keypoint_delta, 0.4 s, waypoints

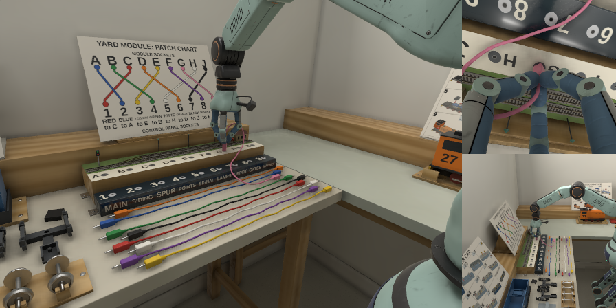R -11 228 795, 0 100 1, -93 0 -38, 2, tips 0 -8 145, 7 4 144, -9 5 145. Base. Camera 326, 1 33 94, 100 -4 0

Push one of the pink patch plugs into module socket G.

R500500500496501496504501500t500505497i493496496m508495495
